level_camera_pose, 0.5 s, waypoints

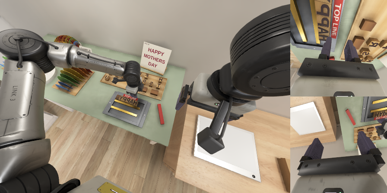R 146 248 94, 0 100 0, -93 0 36, 94. L -57 494 291, -1 100 0, 34 0 94, 37. Camera 567, 0 88 47, 100 0 0
R536562274500600500407500536094 L486624323499600500534500594037

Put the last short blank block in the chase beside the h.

L484623342500600500533500594045
